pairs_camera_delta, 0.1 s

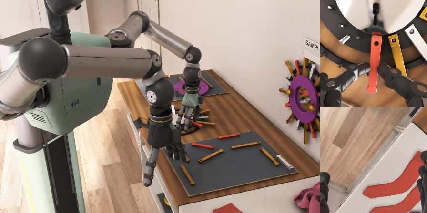R 9 172 1187, 4 90 43, 56 -38 74, 126, tips 0 -75 145, 23 74 147, 0 74 147, -23 74 147. L 148 66 1921, 4 91 41, 66 -33 67, 7, tips 0 14 144, 23 -79 145, 0 -11 146, -23 -77 145. Base. Camera 939, -4 -90 -43

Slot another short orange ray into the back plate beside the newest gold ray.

R: position x=+0 y=+0 z=+0 rotation rx=+0.0 ry=+0.0 rz=-0.1 | L: position x=+2 y=+3 z=-1 rotation rx=+0.5 ry=-0.2 rz=+0.5 grip=-7 thumb thumb_x=+0 thumb_y=-11 thumb_z=-5 index index_x=+0 index_y=+0 index_z=+0 middle middle_x=+0 middle_y=+17 middle_z=-8 ring ring_x=+0 ring_y=+0 ring_z=+0 | base forward=+0 left=+0 turn_left=+0.0
